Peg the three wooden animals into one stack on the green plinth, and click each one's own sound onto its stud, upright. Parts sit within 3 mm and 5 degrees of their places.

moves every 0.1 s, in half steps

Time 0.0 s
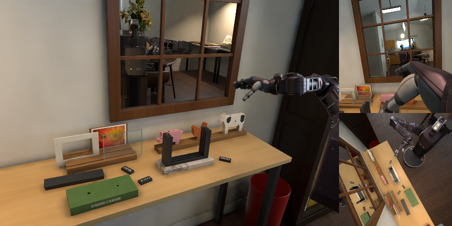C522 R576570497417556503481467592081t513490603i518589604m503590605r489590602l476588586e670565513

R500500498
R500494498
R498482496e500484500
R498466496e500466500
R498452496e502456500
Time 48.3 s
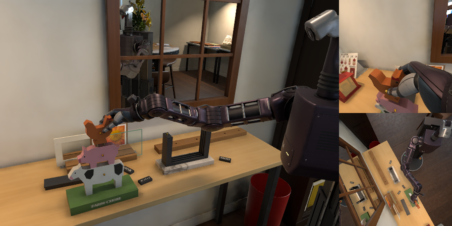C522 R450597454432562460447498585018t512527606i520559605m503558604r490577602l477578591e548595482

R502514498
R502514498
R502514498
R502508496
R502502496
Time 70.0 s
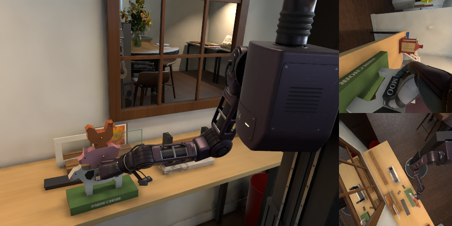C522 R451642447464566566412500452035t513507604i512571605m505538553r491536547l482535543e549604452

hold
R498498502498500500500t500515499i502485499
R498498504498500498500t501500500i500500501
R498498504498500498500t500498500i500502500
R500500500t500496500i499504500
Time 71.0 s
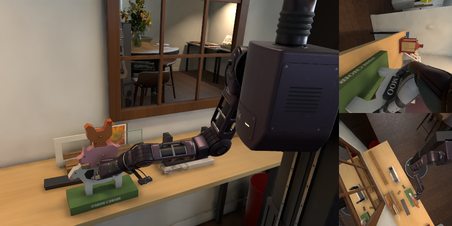C522 R450642448464567565412500452053t512493604i512582606m505536560r491534552l482534547e548604453

R506498488498502500500t500504501m500501503r500501503l500499502
R516498472496504500500r500500502l500500501
R530500464490510502500l500500501
R542500468484520502500
R554502482480526502500r500499501
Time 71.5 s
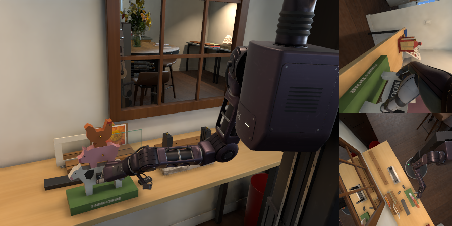C522 R457642442470573562408495461050t512497605i512582605m505537562r491535555l482533549e553606447

R564502497478528502500l501500501e556504488
R572504513476528502500e560498507
R574506527476528502500e566494509
R572510537476528502500e568492505
R566510545478530502500e562490505
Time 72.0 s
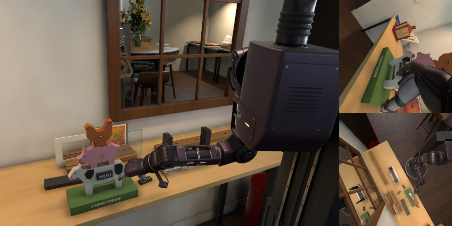C522 R475644447481584551402488485050t512497605i512582605m505537562r491534555l482533550e570606447

R554512552478528502500e550488510
R543512560478528502500
R529514566476528502500
R517516570476530500500
R501516572476530500500
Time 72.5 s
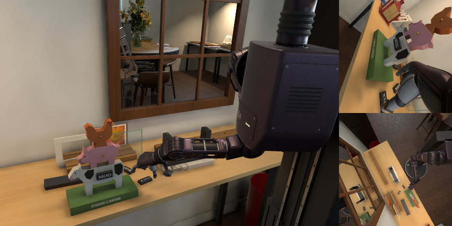C522 R485648464492594534402486517050t512497605i512582605m505537562r491534555l482533550e578603451

R485514574478530500500
R469512576478528500500
R457512576478528500500
R449512576478528502500
R443512575478528502500
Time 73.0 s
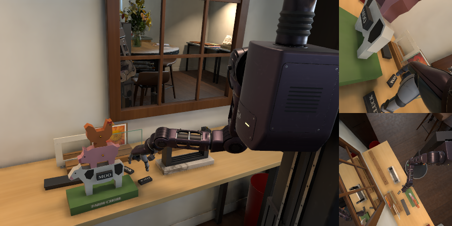C522 R476652484498599515410492543050t512497605i512582605m505537562r491534555l482533550e566603458

R443508571480526500500
R449504560482522500500
R458502546486518500500
R468500536490514500500
R480500522494510500500
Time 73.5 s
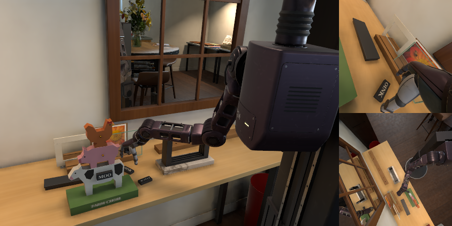C522 R464654497499600501419499559050t512497605i512582605m505537562r491534555l482533550e548600463

hold
R498498500
hold
hold
R500524496t500498500i500503500
R500548496502498500500
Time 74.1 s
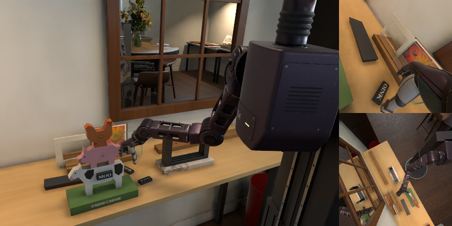C522 R464654498499600500420499559050t512497605i512582605m505537562r491534555l482533550e546600463

R500554496
R500546498
R500536498500500502500
R500528498
R500514498
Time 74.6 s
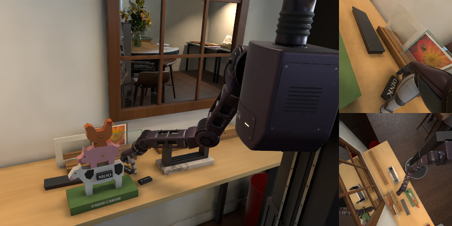C522 R463667497499600501419499559053t512495605i512585605m505537562r491534555l482533550e542600461

hold
R502500498
hold
hold
Rt500512500i500487500
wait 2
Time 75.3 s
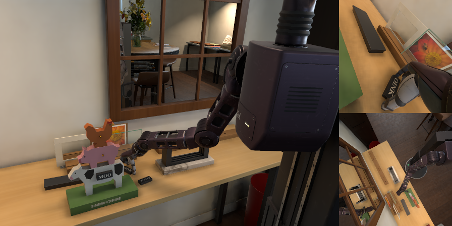C522 R463667497499600501419498559040t512503605i512574605m505537562r491534555l482533550e542600461

Rt500503500
Rt500513500i501487500m500500498r500500498l500500498
Rt501523498i502477498m500500497
Rt502528496i503474496r500500497
Rt502530495i503474495m500500497l501500498
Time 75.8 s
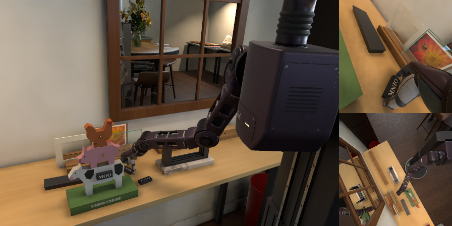C522 R463667497499600501419498559035t512506605i513570605m505537559r491534553l482533548e542600461

Rt502529495r500500498
Rt502526496i502475496m500500497r500500498l501500498
Rt502524496i501477496r500500498l500500498
Rt502521497i501480497m500500497r500500498
Rt501518498i500483498r500500498l500500498
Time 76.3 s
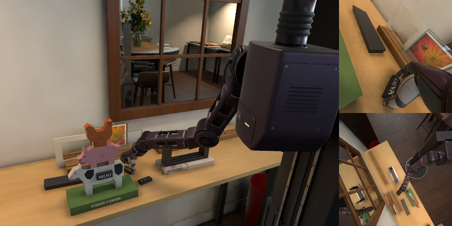C522 R463667497499600501419498559035t513506605i513571605m505537556r492534551l482533546e542600461

R500496498i501483498m500500498r500501498
R500480498504498500500t502527496i503475495m500501498l500501499
R502462496508496500500t502528495i503473495l500501499
R506450488518490500500t502530495i503471494r500501499
R514446478526486498500l500501499
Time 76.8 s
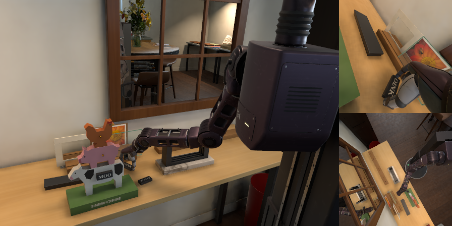C522 R464661497499600507417495556035t513506604i512570605m505538553r492535548l482534544e546601461

R520444466530482498500
R526446458534482498500
R530450450534480498500i503472494r500501499
R532454446534480498500e556508484
R531458442534480498500e552506480
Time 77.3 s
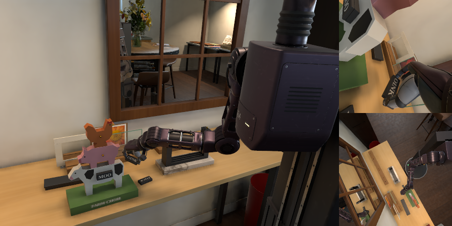C522 R470647487497593535409483538035t513506605i512570605m505538553r492536547l482535543e560604456

R531460440536482498500e548506474
R529462438536482498500
R525466438536482498500
R521470440534482498500
R517472440536482498500
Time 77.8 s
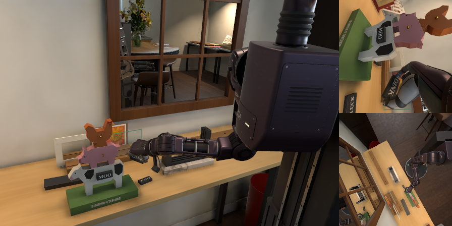C522 R477637473490578561404476516035t513506605i512570605m505538553r492536547l482535543e571605449

R511472442536482498500e520498486
R508474444536482498500e512496500
R502476448534482498500e502498508
R496480450534482498500e498502502
R488482452536482498500e492504496
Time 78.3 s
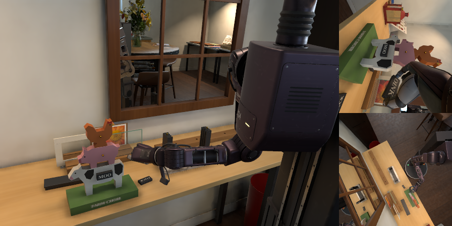C522 R479630459479556581403476492035t513506605i512570605m505538553r492536547l482535543e574605447

R482484454536482498500
R474484456534482498500
R468486460534482498500
R460488464534482498500
R454490466536482498500
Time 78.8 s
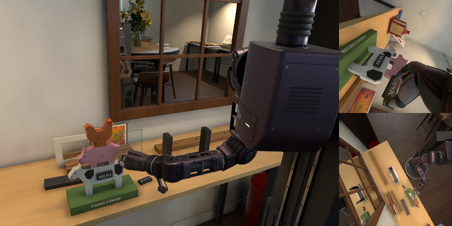C522 R471625449466529590406484470035t513506605i512570605m505538553r492536547l482535543e568606446

R448492470534482498500
R444494472532484498500
R444494478528486500500
R450496484524488500500e460500494
R460498488518490498500
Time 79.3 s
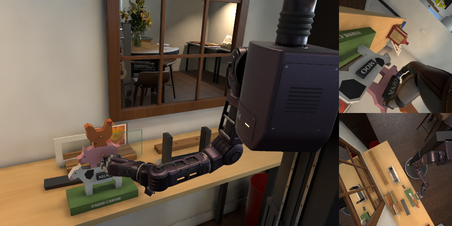C522 R457622443455504589411495455035t513506605i512570605m505538553r492536547l482535543e556607445

R472498492512492498500t501530494
R484498494
hold
R500500498
hold
hold
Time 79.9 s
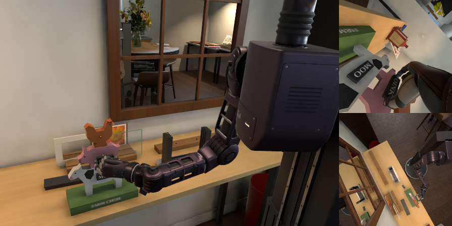C522 R453622442452500588412499452035t512506604i512571605m505538553r492536547l482535543e553607444

R496500506
R490498514502500498500
R488498516
R492500514
R494500510
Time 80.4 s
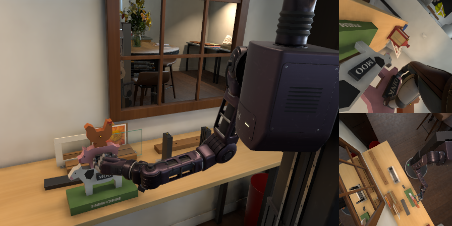C522 R451622446452500588412500452035t512506604i512571605m505538553r492536547l482535543e552606446

R496498508
R496498506
R496498508498500500500
R494498510496500498500
R494496510494500496500
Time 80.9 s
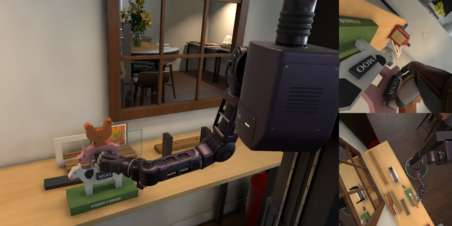C522 R449622448452502588412500452035t512506604i512571605m505538553r492536547l482535543e551606447

R494496510492500494500
R494496512490500494500
R494496510488500494500
R494496508488500494500
R494494508490500496500
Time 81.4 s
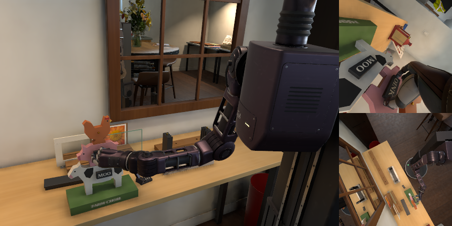C522 R448621451452513587412499452035t512506604i512570605m505538553r492536547l482535543e551606449

R494496510494500496500
R496496506496500498500
R498498504500500500500
R502502496508500504500
R506506488516500508500
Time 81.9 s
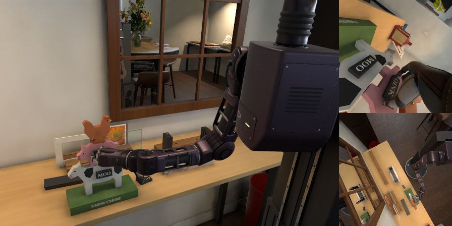C522 R448621451452513587412500452035t513506604i512571605m505538553r492536547l482535543e550605449

R508508482518500510500
R510506476516498508500
R510504476512498508500
R510502480510500506500
hold
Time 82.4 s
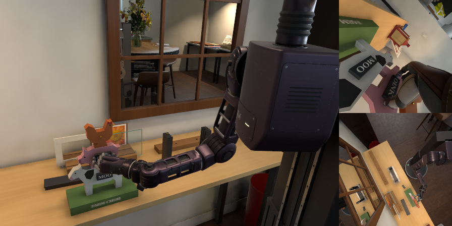C522 R450622447452498587412500452035t513506604i512571605m505538553r492536547l482535543e551606446

R502498494
hold
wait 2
R498500502t500515499i501485499
R498500506498500498500t501500500i500499500
Rt500498500i500502500
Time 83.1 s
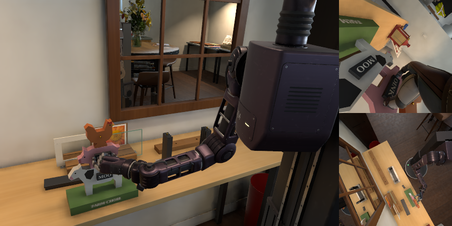C522 R450622447452499587413500452037t513505604i512571605m505538553r492536547l482535543e551606446

R500498500t500496500i500504500
Rt500490500i500510500m500499502r500500501l500500501
Rt500489499i500512499m500499506r500499504l500499503
Ri500506500m500498506r500499503
Rt500499500m500499506r500499505l501498504
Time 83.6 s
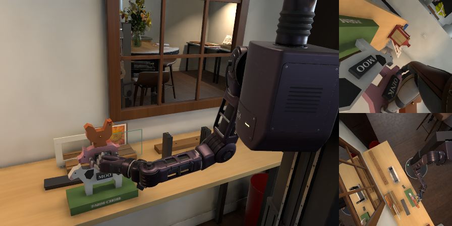C522 R450622448452499588412500452052t513495604i512583605m505537556r492535549l481534545e551606447

Rt500502500i500498500m500500504l500500503
R506500490498498500500t500503501m500501503r500500503
R516500474494498498500l500500501
R530506470486496494500r500500502l500500501
R542516480478492490500t500501500
